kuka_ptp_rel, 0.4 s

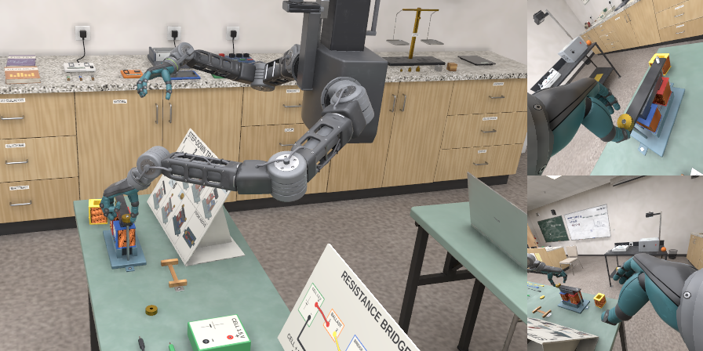R joints 13 62 -1 106 -76 53 -172, 541 -304 346, 5 72 -69, 95 17 25, 69, tips 15 5 124, 21 88 126, 4 89 125, -12 89 122. L joints 62 43 -67 77 68 -50 3, 675 233 160, 1 -2 -100, -88 47 -2, 43, tips 20 -14 125, 24 -71 125, 7 -71 125, -10 -41 66. Torso joints 413. Base. Camera 690 1808 1024, -23 -88 -42, -97 22 8

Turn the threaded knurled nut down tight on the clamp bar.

R: PTP_REL {A1 -1.10, A2 0.41, A3 0.99, A4 0.22, A5 0.45, A6 0.17, A7 -0.29}
L: PTP_REL {A1 -3.37, A2 6.02, A3 0.34, A4 11.47, A5 -3.73, A6 -0.14, A7 7.04}
L: GRIP(34.6)
L: SET_thumb({thumb_x 0.3, thumb_y -0.1, thumb_z -0.7})
